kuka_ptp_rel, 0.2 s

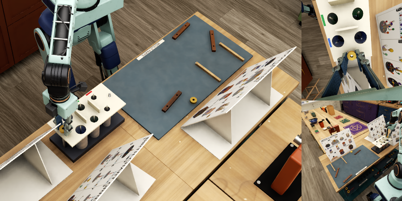R joints 37 45 -4 69 3 66 -145, 501 -388 143, 0 0 -100, 97 24 0, 26. Torso joints 406. Base. Camera 1296 -801 1539, -41 42 -81, 62 78 9

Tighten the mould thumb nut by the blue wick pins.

GRIP(36.3)
